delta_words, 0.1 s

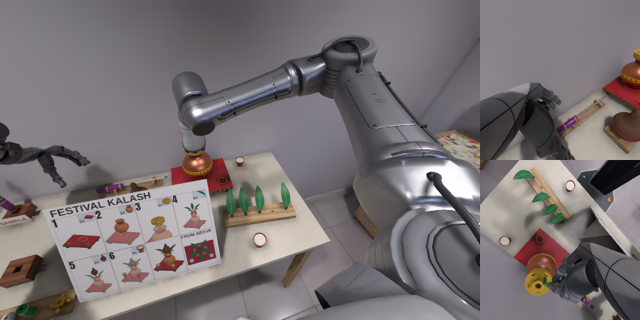R -162 374 524, -37 52 76, 12 85 -52, 0, tips 17 43 134, 25 56 134, 6 59 134, -11 54 132. L -590 474 458, 39 92 -5, 6 -8 -99, 99, tips 9 7 134, 25 -109 135, 6 -109 135, -12 -110 131. Base. Head -26 42. Camera 1397, 0 67 74, 100 0 0

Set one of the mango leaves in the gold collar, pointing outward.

R right 3 down 12 near 1 tipaway 1 tipleft 2t502509497i498492496m500496498r500501500 L right 0 open 1t499500500 B500500500 E501500
